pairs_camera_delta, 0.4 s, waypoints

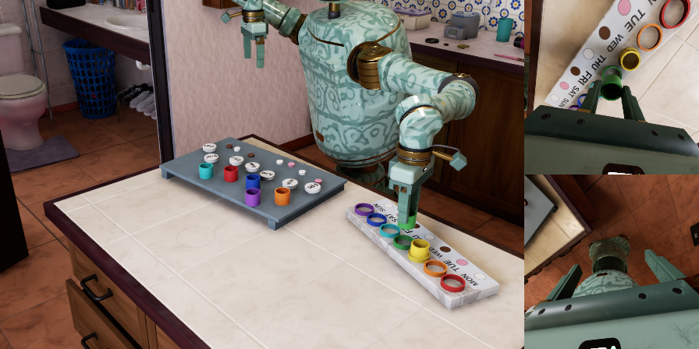R -26 -365 1811, 1 90 45, -34 -42 84, 110. L 300 79 1182, 1 90 44, -60 36 -71, 35. Base. Camera 701, -1 -90 -44

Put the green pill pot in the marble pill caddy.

R: position x=+0 y=-1 z=+0 rotation rx=-0.1 ry=+0.0 rz=+0.0 | L: position x=+0 y=+27 z=+12 rotation rx=+0.4 ry=-0.2 rz=+0.7 grip=-2 | base forward=+0 left=+0 turn_left=+0.0
